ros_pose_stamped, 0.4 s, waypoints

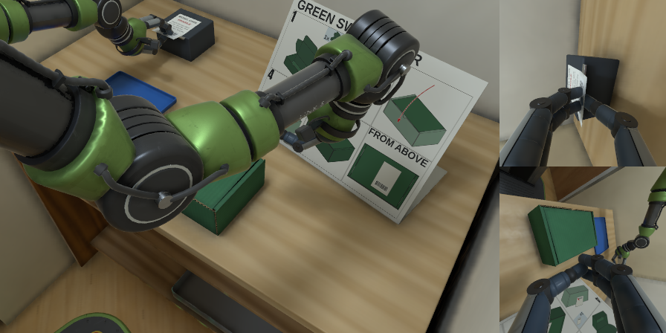R 558 -154 206, -27 75 -60, -4 62 79, 0, tips 0 -2 140, 12 2 145, -12 3 145. L 695 378 81, 90 20 -40, -39 -8 -92, 0, tips 0 5 144, 12 -7 146, -12 -7 146. Base. Camera 164 -521 724, 45 48 -75, 73 -68 0
right_pose: {position: {x: 0.5585, y: -0.1536, z: 0.2064}, orientation: {x: 0.076, y: -0.892, z: -0.431, w: 0.115}}
right_gripper: {position: 0.0000}
right_thumb: {thumb_x: 0.0000, thumb_y: -0.0016, thumb_z: 0.1401}
right_index: {index_x: 0.0115, index_y: 0.0023, index_z: 0.1453}
right_middle: {middle_x: -0.0115, middle_y: 0.0026, middle_z: 0.1447}
left_pose: {position: {x: 0.6946, y: 0.3784, z: 0.0811}, orientation: {x: -0.650, y: 0.526, z: -0.343, w: 0.428}}
left_gripper: {position: 0.0000}
left_thumb: {thumb_x: 0.0000, thumb_y: 0.0049, thumb_z: 0.1438}
left_index: {index_x: 0.0115, index_y: -0.0070, index_z: 0.1463}
left_middle: {middle_x: -0.0115, middle_y: -0.0068, middle_z: 0.1459}
base: {forward: 0.0000, left: 0.0000, turn_left: 0.000}

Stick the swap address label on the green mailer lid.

right_pose: {position: {x: 0.5587, y: -0.1534, z: 0.2064}, orientation: {x: 0.076, y: -0.892, z: -0.431, w: 0.116}}
right_thumb: {thumb_x: 0.0000, thumb_y: -0.0051, thumb_z: 0.1420}
right_index: {index_x: 0.0115, index_y: 0.0037, index_z: 0.1459}
right_middle: {middle_x: -0.0115, middle_y: 0.0050, middle_z: 0.1458}
left_pose: {position: {x: 0.6817, y: 0.3761, z: 0.1024}, orientation: {x: -0.652, y: 0.527, z: -0.340, w: 0.424}}
left_thumb: {thumb_x: 0.0000, thumb_y: -0.0237, thumb_z: 0.1245}
left_index: {index_x: 0.0115, index_y: 0.0194, index_z: 0.1311}
left_middle: {middle_x: -0.0115, middle_y: 0.0173, middle_z: 0.1318}
